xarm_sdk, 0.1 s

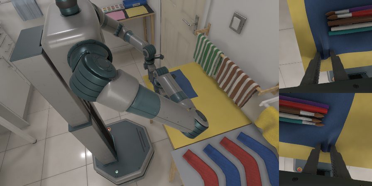R 382 -5 773, 0 0 -100, -1 -100 0, 26. L 391 222 773, 0 0 -100, -2 -100 0, 26. Base. Camera 132 -585 1641, 12 63 -77, 95 -30 -9
right.set_servo_cartesian([382.2, -5.0, 773.2, 179.9, 0.0, -0.7])
right.set_gripper_position(171)
left.set_servo_cartesian([391.0, 222.0, 773.2, -179.9, 0.0, -1.0])
left.set_gripper_position(170)
base.move(0.0, 0.0, 0.0)

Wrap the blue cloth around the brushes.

right.set_servo_cartesian([382.1, -0.3, 771.5, 179.9, 0.0, -0.6])
right.set_gripper_position(133)
left.set_servo_cartesian([390.9, 217.6, 770.3, -179.8, -0.1, -1.0])
left.set_gripper_position(131)
